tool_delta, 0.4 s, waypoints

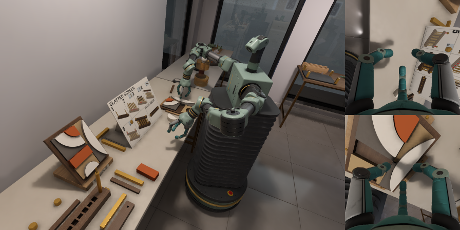R 156 743 1351, -8 100 -2, 33 5 94, 53, tips 0 -38 147, 29 17 146, -27 17 146. L 81 713 845, -57 82 -8, -75 -56 -35, 47, tips 0 31 146, 27 -16 146, -27 -16 146. Base. Camera 827, 6 57 82, 99 -11 0

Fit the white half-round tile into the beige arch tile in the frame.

R501350472518534463503t500501500i501500501m496502500 L501500501500500500501t500500500i500500500m501500500 B500500500
